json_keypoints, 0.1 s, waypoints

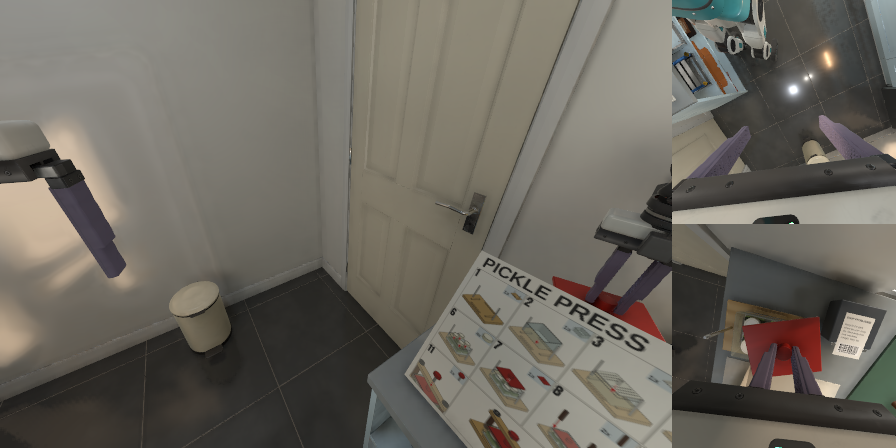R 484 -496 178, 0 0 -100, -73 -68 0, 27. L 359 357 331, 0 0 -100, -29 96 0, 128. Base. Camera 160 3 524, 86 3 -51, 3 -100 0
{"right": {"points": [483.9, -496.5, 297.8, 501.2, -480.5, 177.8, 466.7, -512.3, 177.8]}, "left": {"points": [359.0, 357.5, 451.0, 337.9, 428.1, 330.8, 381.0, 286.5, 331.2]}, "base": [0.0, 0.0, 0.000]}

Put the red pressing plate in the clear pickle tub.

{"right": {"points": [483.6, -496.9, 297.7, 499.3, -482.5, 177.8, 468.7, -510.7, 177.6]}, "left": {"points": [359.6, 357.9, 451.1, 338.4, 429.1, 331.3, 380.0, 287.0, 330.9]}, "base": [0.0, 0.0, 0.050]}
